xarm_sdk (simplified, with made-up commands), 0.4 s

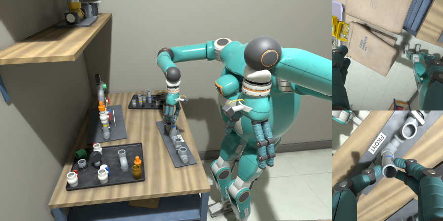R 396 -81 138, 2 5 -100, 81 59 5, 18, tips 0 -17 144, 12 18 147, -12 18 146. L 428 467 377, 0 0 -100, 0 -100 0, 126, tips 0 75 145, 12 -74 147, -12 -74 147. Base. Camera 782 833 745, -31 -82 -49, -93 37 -3
right.set_servo_cartesian([396.4, -81.2, 138.4, 177.2, -1.7, 126.0])
right.set_gripper_position(119)
right.move_thumb(0.0, -16.7, 143.9)
right.move_index(11.5, 18.2, 146.7)
right.move_middle(-11.5, 17.7, 145.7)
left.set_servo_cartesian([427.5, 467.4, 376.9, 179.8, 0.0, 0.1])
left.set_gripper_position(850)
left.move_thumb(0.0, 75.1, 145.4)
left.move_index(11.5, -74.1, 146.5)
left.move_middle(-11.5, -74.1, 146.5)
base.move(0.0, 0.0, 0.0)

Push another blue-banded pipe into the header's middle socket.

right.set_servo_cartesian([396.7, -83.2, 150.3, 177.5, -1.7, 126.0])
right.set_gripper_position(257)
right.move_thumb(0.0, -27.6, 144.9)
right.move_index(11.5, 28.0, 146.7)
right.move_middle(-11.5, 27.2, 146.6)
left.set_servo_cartesian([427.6, 467.2, 377.5, 179.8, -0.1, 0.1])
base.move(-0.1, 0.0, 0.0)
